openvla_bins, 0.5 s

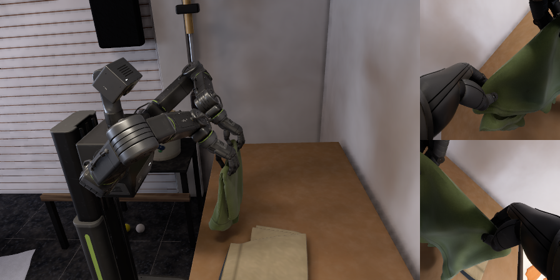R 57 99 1078, 8 90 43, 99 -1 -17, 5, tips 15 35 102, 17 53 105, 3 52 104, -11 50 103, -23 49 92. L 90 30 1212, 8 90 43, -95 -6 30, 1, tips 15 -37 102, 16 -52 106, 3 -50 105, -11 -45 102, -23 -45 92. Base. Camera 888, -8 -90 -43

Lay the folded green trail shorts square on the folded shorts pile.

128 128 127 128 128 128 0 128 128 128 128 128 128 128 128 128 128 128 128 128 128 128 128 128 127 128 128 128 0 128 128 128 128 128 128 128 128 128 128 128 128 128 128 128 128 41 128
